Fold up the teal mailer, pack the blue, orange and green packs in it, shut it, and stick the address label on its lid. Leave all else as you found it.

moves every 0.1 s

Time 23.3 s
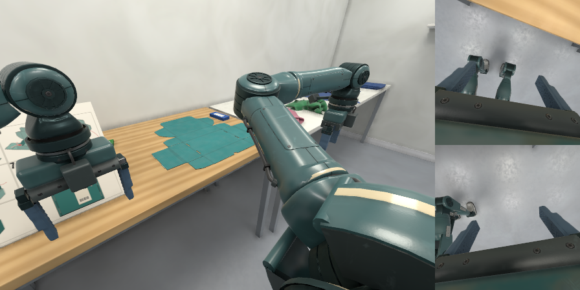C529 R587573378500600500569500572110e520524345 L445568307500600500569500573110e406525244 E455529

hold
R500498500 L500498500
R500491500e500492500 L500491500e500491500
R500483500e500483500 L500483500e500483500
R500477500e500478500 L500477500e500478500
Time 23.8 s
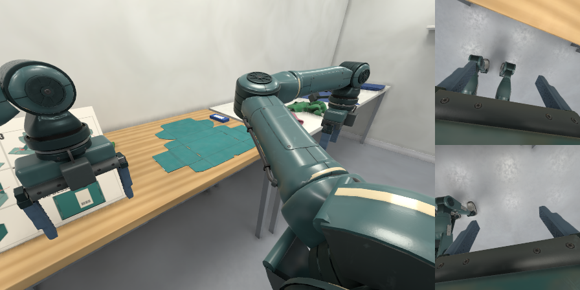C529 R587573378500600500569500572110e520525345 L445567307500600500569500573110e406525244 E455529

R500473500e501476499 L500473500e501476500
R500477500e500478500 L500477500e501478500
R500479500e500479500 L500478500e500479500
R500480500e500479500 L500480500e500480500
R500481500e500480500 L500481500e500480500
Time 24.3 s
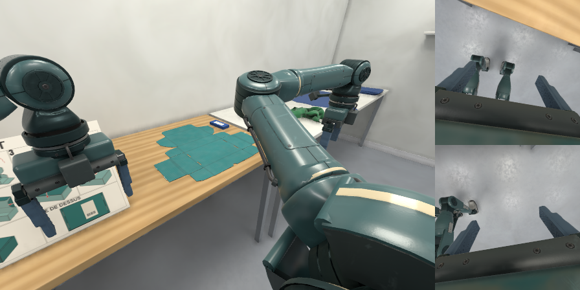C529 R587571378500600500569500572110e520524345 L445566307500600500569500573110e406525244 E455529

R500481500e500480500 L500481500e500480500
R500483500e500482501 L500483500e499482500
R500489500e499486501 L500489500e499486500
R500497500 L500497500
hold
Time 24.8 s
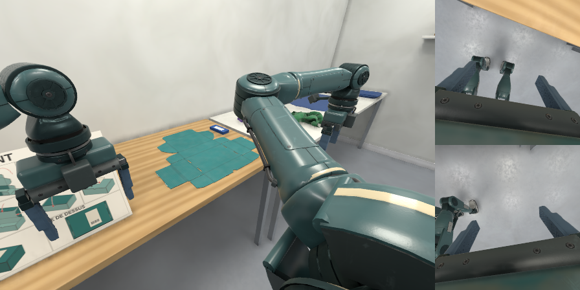C529 R587574378500600500569500572110e520524345 L445568307500600500569500573110e406524244 E455529

hold
hold
hold
hold
B501498500
B501495500
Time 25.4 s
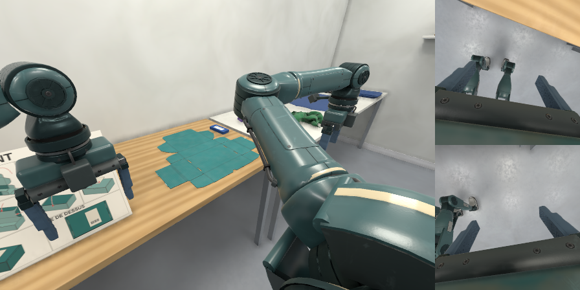C529 R587573378500600500569500572110e520524345 L445568307500600500569500573110e406524245 E455529

B502492499
B503490499
B504488499
B504486500
B505483499
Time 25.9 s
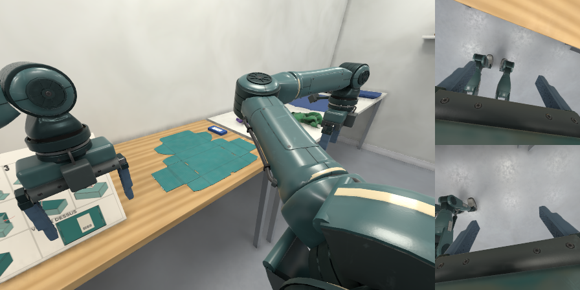C529 R587573378500600500569500572110e520524345 L445568307500600500569500573110e406524244 E455529

B506481499
B506479499
B507476499
B507474498
B508473498
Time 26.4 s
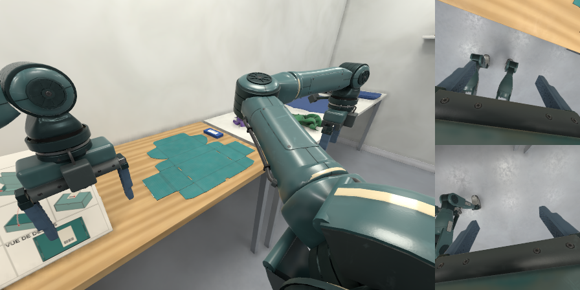C529 R587573378500600500569500572110e520524345 L445568307500600500569500573110e406524245 E455529

B508471498
B509469498
B510467498
B510466498
B510465498
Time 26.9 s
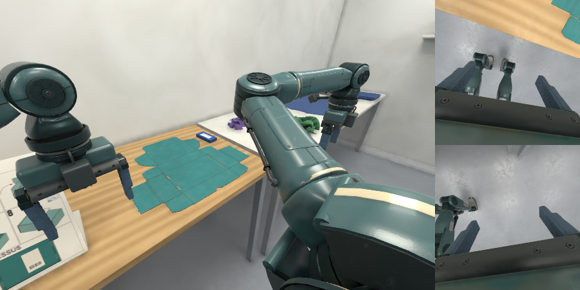C529 R587573378500600500569500572110e520524345 L445568307500600500569500573110e406524244 E455529

B510464498
B511463498
B511462498
B512461498
B512461498
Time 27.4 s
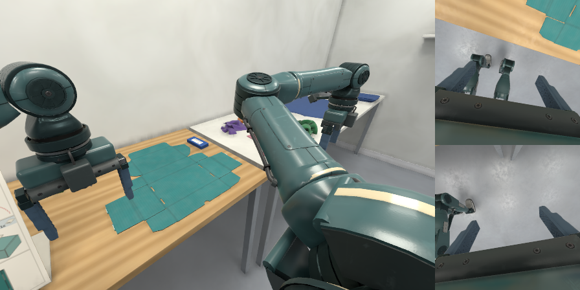C529 R587573378500600500569500572110e520524345 L445568307500600500569500573110e406524244 E455529

B512460498
B511459497
B511459497
B512460498
B512460498
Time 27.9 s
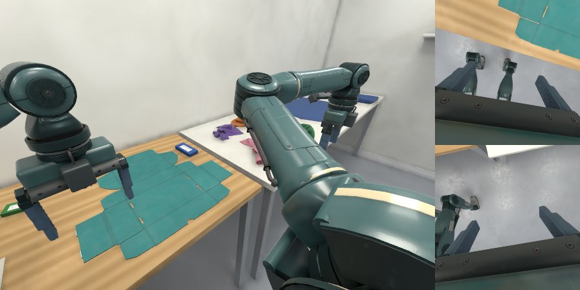C529 R587573378500600500569500572110e520524345 L445568307500600500569501573110e406524244 E455529

B512460498
B511460498
B511461498
B511462497
B511463497
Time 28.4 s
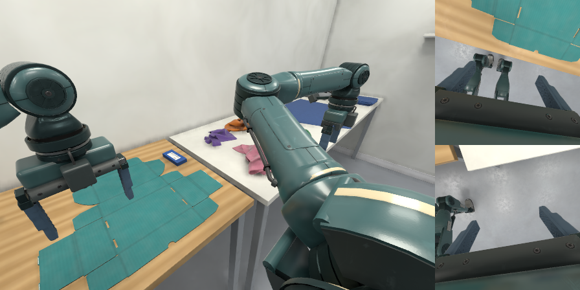C529 R587573378500600500569500572110e520524345 L445568307500600500569500573110e406524244 E455529

B511463498
B510465498
B510467498
B509468498
B509469499
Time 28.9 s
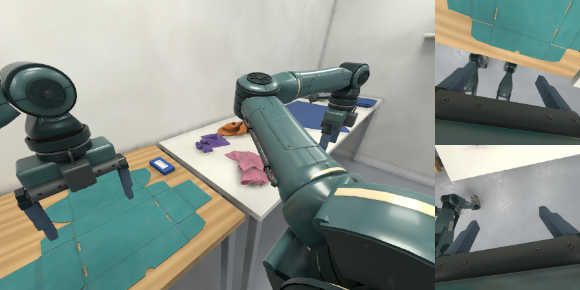C529 R587573378500600500569500572110e520524345 L445568307500600500569500573110e406524244 E455529

B508471498
B508473498
B507475498
B507477499
B506479499
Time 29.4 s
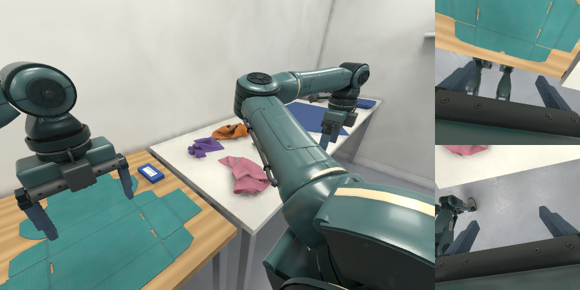C529 R587573378500600500569500572110e520524345 L445568307500600500569500573110e406524244 E455529

B505482499
B505484499
B504486499
B503488500
B503491500
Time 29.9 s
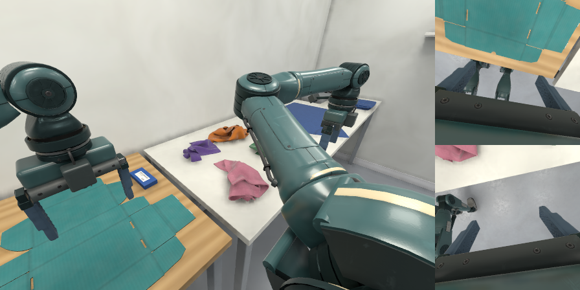C529 R587573378500600500569500572110e520524345 L445568307500600500569501573110e406524244 E455529

B502493500
B501496499
hold
hold
hold
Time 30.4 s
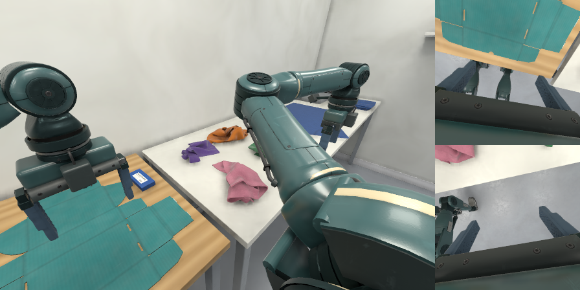C529 R587573378500600500569500572110e520524345 L445568307500600500569500573110e406524244 E455529

hold
hold
E507503
E528512
E561526
E593539
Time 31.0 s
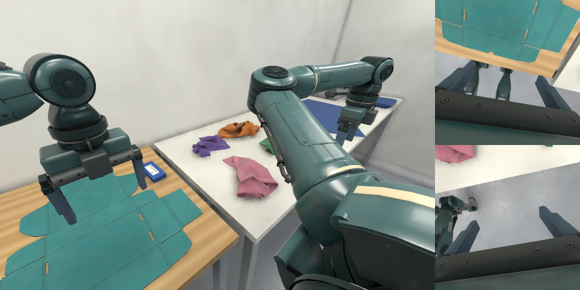C531 R601572369500600500576500565110e531523343 L453567313500600500576500565110e408524254 E460531

E616549
E621551
E609546
E579533
hold
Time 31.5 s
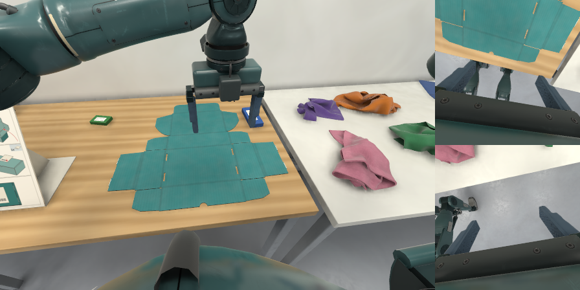C545 R662567293500600500599500513110e589518310 L507562327500600500599500513110e437518302 E493545

hold
hold
hold
hold
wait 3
R500500499499499500500
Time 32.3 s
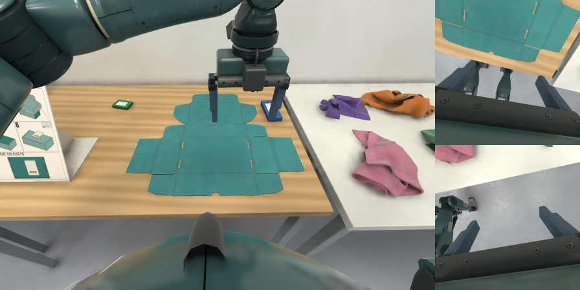C547 R666567283500600500600500507110e594518304 L513561327500600500600500507110e442518307 E497547

R500499496497498500500
R501499493495497499500
R501498490494495499500
R501498487492493499500e500510503
R501496484489492499500e500514504
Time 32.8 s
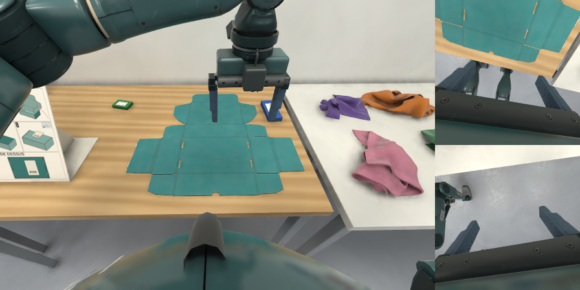C547 R666566277502599488599500516110e594520305 L513561327500600500600500507110e442518307 E497547

R502495482487491500500e499515504
R502492481485489500500e499516504
R501490478483488501500e500519504
R500487477481487502500e499521504
R500483476478486503500e501523503
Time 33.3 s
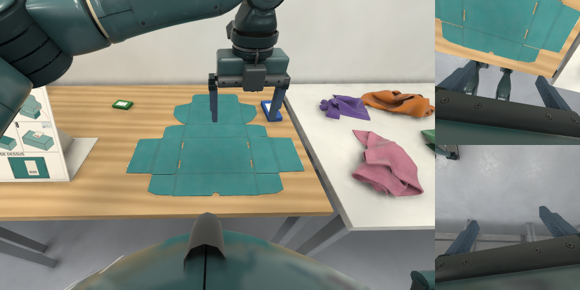C547 R667560266507591459593509536110e594530307 L513561327500600500600500507110e442518307 E497547

R499480478477486505500e498525503
R498476479475486506500e499527502
R497472480473486508500e499527501
R495468484471487510500e501529499
R493464488469488512500e501533497
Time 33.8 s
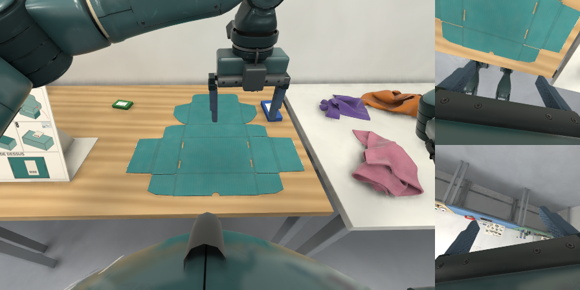C547 R665545255511562422578543546110e594544308 L513561327500600500600500507110e442518307 E497547

R490460493467489514500e501536495
R488458500467492515500e500536493
R487457508467495513500e500535491
R486458517467497510500e502536487
R486459526468497503500e504537484
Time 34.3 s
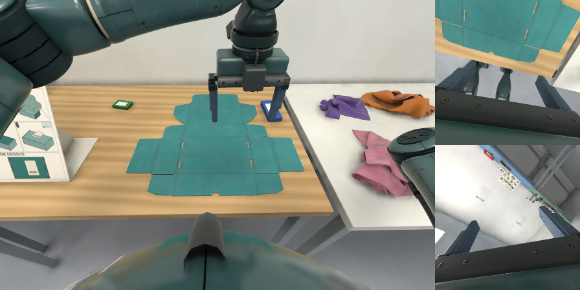C547 R659523259514508401560579515110e594563303 L513561327500600500600500507110e442518307 E497547

R486462536471495494500e506536480
R488467546474489483500e508535476
R492475552480481473500e510529475
R495483557485473468500e512524474
R496492562489466467500e513520474
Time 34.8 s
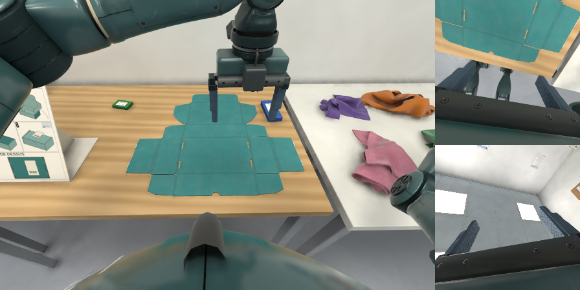C547 R654509286536461415586550513110e599580291 L513561327500600500600500507110e442518307 E497547

R495501566491462470500e513517474
R492510571491460473500e514514474
R484518573489461478500e514511474
R473522567484469482500e513507476
R454517556478487481500e514502480
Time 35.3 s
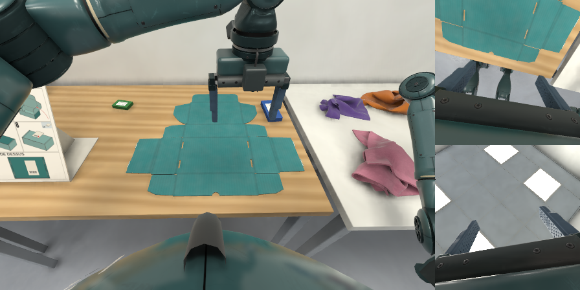C547 R643516323554426460576523560110e606587278 L513561327500600500600500507110e442518307 E497547

R434505538476511477500e514495488
R423494519481531474500e511491496
R424490505491541474500e508488502
R426494500500544474500e507487505
R428502500507544475500e505487508
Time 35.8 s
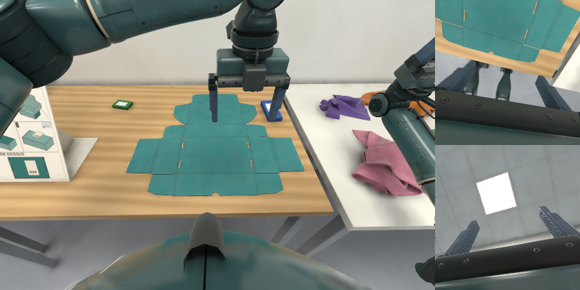C547 R604515331492406466600491500110e611582276 L513561327500600500600500507110e442518307 E497547

R430510503513541476500e503488509
R430517506517537477500e502487512
R430524508521533477500e500486513
R431531510525529477500e498486515
R433536511528525478500e496485517
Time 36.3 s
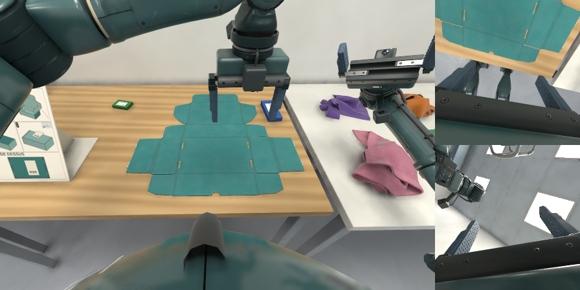C547 R567528335435435461570467437110e611576282 L513561327500600500600500507110e442518307 E497547

R435541512531520478500e494484519
R439544512533516477500e493482521
R444547513535511477500e491480522
R453548512537507478500e491478522
R462549512538503479500e491477521
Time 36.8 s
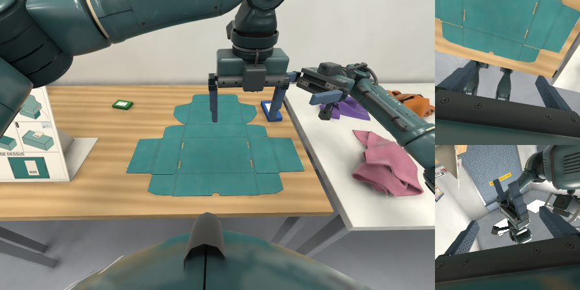C547 R537553341411494456545495411110e607567292 L513561327500600500600500507110e442518307 E497547

R471549513538499479500e491477519
R482547515537495479500e490477517
R492545516536492479500e491476515
R501541518534489479500e492476512
R509536519531488480500e493478511
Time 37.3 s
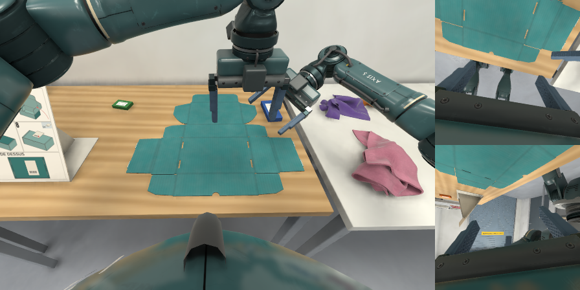C547 R530577349426554460561531428110e602555301 L513561327500600500600500507110e442518307 E497547

R515531521530486480500e493478510
R520525522527485481500e494479507
R524519522524484481500e493479508
R526514521521484482500e495481505
R526509521518485483500e495483504
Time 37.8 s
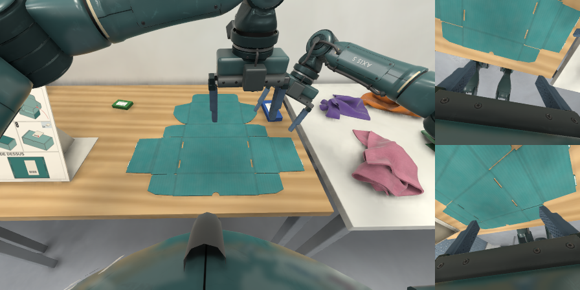C547 R542589360460589478588531465110e598544305 L513561327500600500600500507110e442518307 E497547

R526505520516486483500e495484504
R526502519514486484500e495485503
R524499517512487486500e497486502
R522497516510489487500e497486501
R519496513508491488500
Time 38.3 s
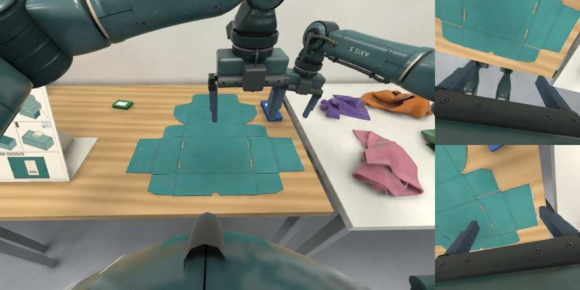C547 R555589370489599494599511493110e596536307 L513561327500600500600500507110e442518307 E497547

R517495511506493490500
R513496509504494493500
R509497506503496495500
R506498503502497496500
hold
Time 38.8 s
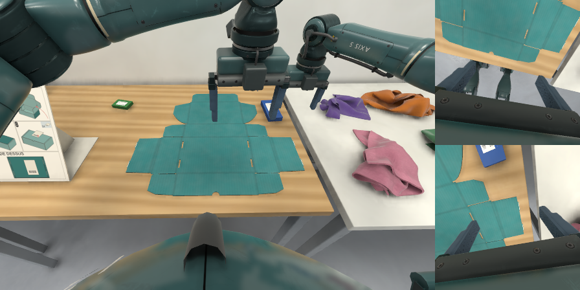C547 R560587374500600500600500502110e595533307 L513561327500600500600500507110e442518307 E497547

hold
R499503502500500500460 L497501502500500500460
R494518509500501500460 L484508512500500500460
R488536515500501500460 L470516523500501500460
R487546516500500500460 L462521528500501500460
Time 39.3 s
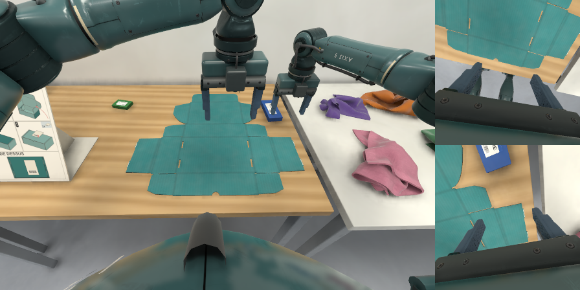C547 R557598378500600500600500502082e590537309 L505565333500600500600500506085e437520307 E497547

R490544512500500500460 L462520528500500500460
R495527506500500500460 L463519528500500500460e474510498
R499510502501500500460 L462520529500501500460
R500500501501500500460 L463521528500501500460
R500500500500500500460 L464521527500501500460
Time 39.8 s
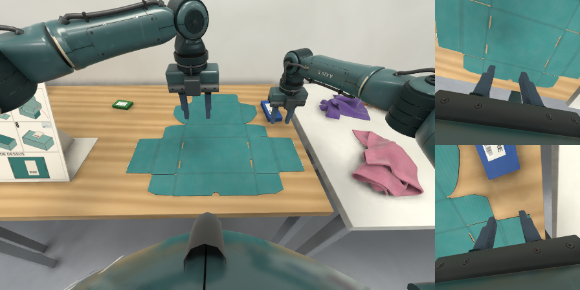C547 R555608380500600500600500502037e585543312 L484577348500600500600500505040e423528306 E497547

R500500500500500500460 L463523527501500500460
R500499500500500500467 L463524527501500500464
R500499500 L465524526500501500500
L465526526
L466528526e496510499
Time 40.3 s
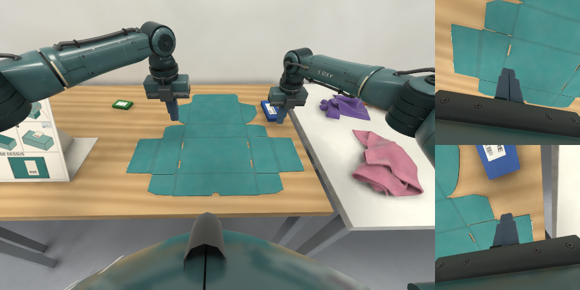C547 R555608380500600500600500502000e585543312 L465590362500600499600500504000e417535305 E497547

Re500499500 L466528526501501500500
L466526526
L466527526
L466529525
L468526524
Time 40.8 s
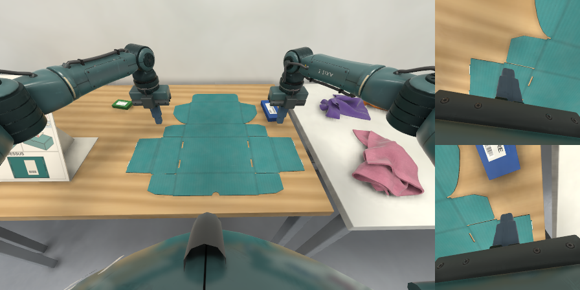C547 R555607380500600500600500502000e585542312 L446605375500600500600500503000e418542306 E497547

L481516515
hold
hold
L500499500
R499502500 L500503500
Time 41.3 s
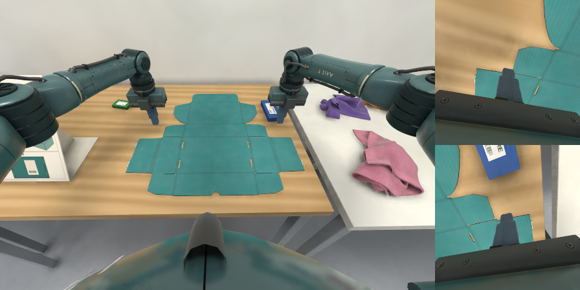C547 R555607380500600500600500502000e585542312 L442608378500600500600500503000e421545306 E497547

R496511500 L500521500
R492521500 L501539500
R490526500 L502537500
R491525500 L503521500
R493520500 L502507500
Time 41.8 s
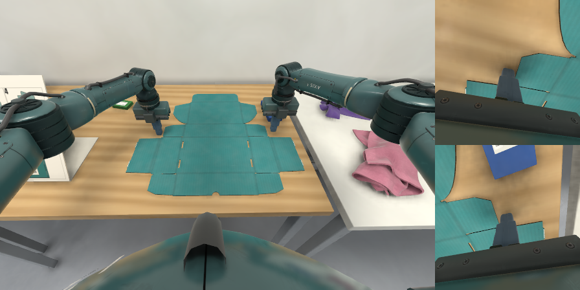C546 R550618380500600500600500501000e581547313 L443620378500600500600500503000e424552307 E497547

R495515500
R497509501
hold
hold
R500502494 L501502493
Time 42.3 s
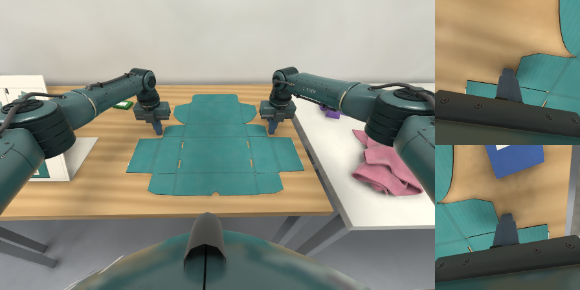C546 R550621380500600500600500501000e579549313 L443620378500600501600500503000e425552307 E497547

R500501486 L501500486
R501501476 L500500476
R501501471 L500500471e467494489
R501501470 L500500470
R500501470 L501500470
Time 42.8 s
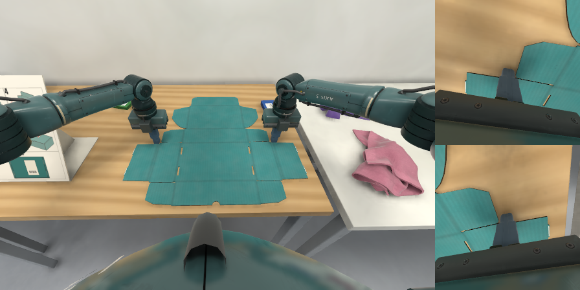C547 R550620367500600500600500501000e592547308 L443620365500600501600500503000e409549301 E497547

R500501470 L501500471
R500502471 L500500472
R500502482 L500500482
R500502494 L500500495
R500501508 L500500509
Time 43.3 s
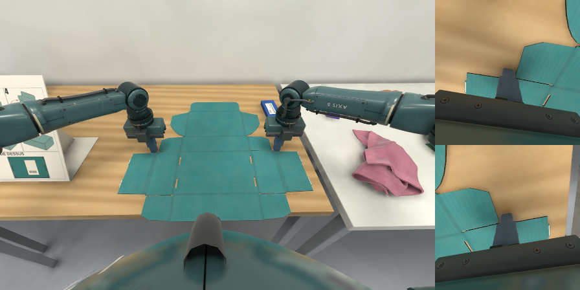C547 R550620358500600500600500501000e600546304 L443620356500600500600500503000e401549296 E497547

R499501515 L501500516
R494502515 L506500513
R490502508 L511501506
R491502504 L508501501
hold
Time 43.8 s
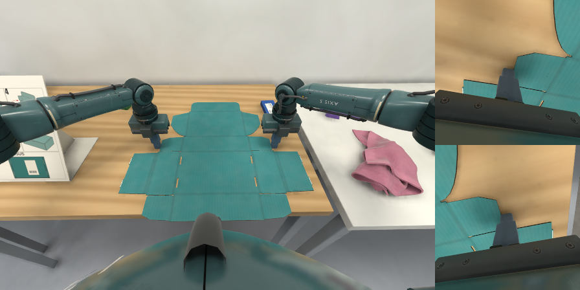C546 R549620362501600499600499501000e596547307 L445620360499600500600501503000e405550299 E497547

R492499503 L504498500
R492495503501499502500 L505494500500501498500
R492490502501499503500 L506490500
R492486501 L507487500500501497500
R490484501500499504500 L509485500500500497500
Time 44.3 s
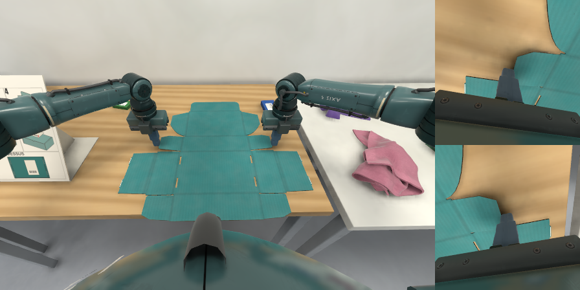C547 R548617362500600500600500501000e596546306 L446616360500600500600500503000e405548299 E497547

R489484501500499504500 L510485500500500496500
R488485501501500504500 L511486499e500491501
R490489501501500504500 L509490499500501497500
R502500501500499505500 L498502500500501496500
R513512501500499505500 L486514500500501495500
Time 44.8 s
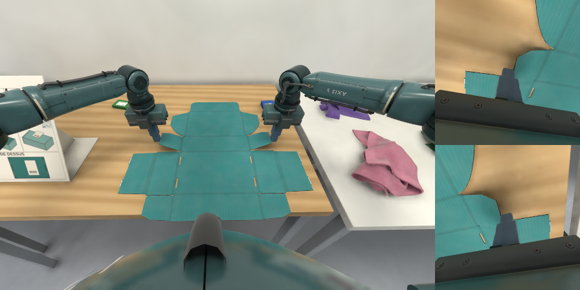C547 R548613362495600499600505502000e597544306 L446613360505600500600495502000e404546299 E497547

R513521501500500504500 L486522500500500496500
R504522501501500503500 L495522500500500497500
R496515501500500503500 L504515500500500497500
R491504501500500503500 L510504500500500497500
R488493500500500505500 L511493500501500495500
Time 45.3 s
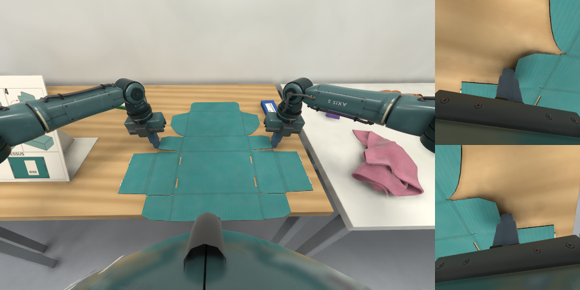C547 R548620362489599499599511502000e599548304 L446620360511599500599489503000e402551297 E497547

R488487500500500508500 L511487500501500492500
R483481500500500512500 L516481500500500488500
R478480500500500514500 L521480500500501486500
R473481500500499514500 L526482500500501487500
R469486500500499512500e498499501 L529487500500501489500
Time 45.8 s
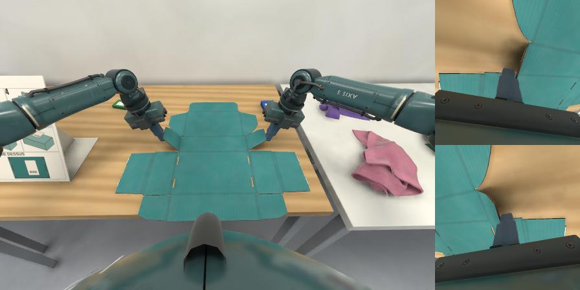C547 R540610362469595499595531502000e601548303 L454610361530595501595469502000e400550295 E497547

R471489500e492496506 L528488500500500494500
R469490500 L531490499e512496508
R467497500501500499500 L533496500500500501500e519494513
R468505501501501497500 L532504501500500503500
R470513500500500495500 L531513501500500505500
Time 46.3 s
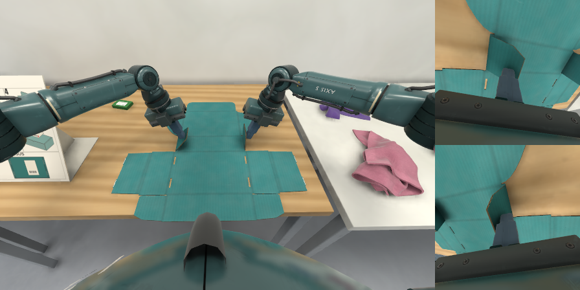C547 R523609362469595499595531502000e593547308 L471608361531595501595469502000e407549300 E497547

R474519500500500493500 L526519500500500507500
R481522500500500493500 L520522500500500507500
R487520500500500493500 L514521500500500506500
R493515500500500495500 L508516500500500505500
R496511500501500497500 L504510500500500503500
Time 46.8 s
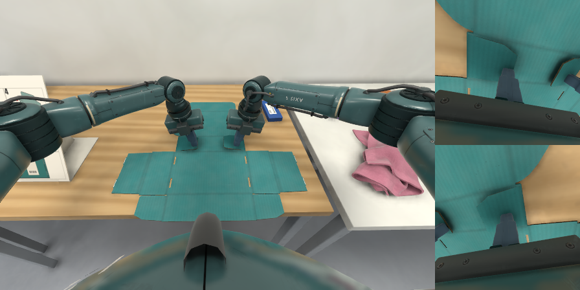C547 R515618362480598499598520502000e581549312 L479618361520598501598480502000e419552305 E497547

hold
R499500500 L500503500
R502487500499500501500 L497489500
R505470500499500502500 L494472500500500498500
R504455500 L496455500e489476499
